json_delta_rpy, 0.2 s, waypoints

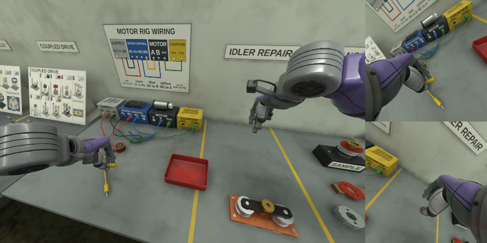R 456 -308 193, 0 0 -100, 87 -50 0, 26, tips 15 26 124, 23 67 125, 6 67 125, -10 40 66. L 465 178 95, 0 0 -100, -99 12 0, 6, tips 14 -34 124, 24 -56 126, 7 -55 125, -10 -43 56. Base. Camera 183 -16 444, 79 -15 -59, -18 -98 0

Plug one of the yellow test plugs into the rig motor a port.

{"right": {"position": {"x": 0.2, "y": 0.3, "z": -0.2}, "thumb": {"thumb_x": 0.0, "thumb_y": 0.4, "thumb_z": -0.1}, "index": {"index_x": 0.0, "index_y": -0.1, "index_z": 0.0}, "middle": {"middle_x": 0.9, "middle_y": 0.5, "middle_z": 0.0}, "ring": {"ring_x": 0.0, "ring_y": -0.2, "ring_z": -0.3}}, "left": {"position": {"x": 11.9, "y": 12.9, "z": 12.1}, "rotation": {"roll": 0.0, "pitch": 0.2, "yaw": 27.8}, "grip": 0.00, "thumb": {"thumb_x": 2.2, "thumb_y": -13.4, "thumb_z": -4.0}, "index": {"index_x": -1.4, "index_y": 7.7, "index_z": -3.0}, "middle": {"middle_x": -0.4, "middle_y": 4.5, "middle_z": -2.2}, "ring": {"ring_x": 0.0, "ring_y": -0.1, "ring_z": -0.1}}, "base": {"forward": 0.5, "left": 0.0, "turn_left": 0.0}}
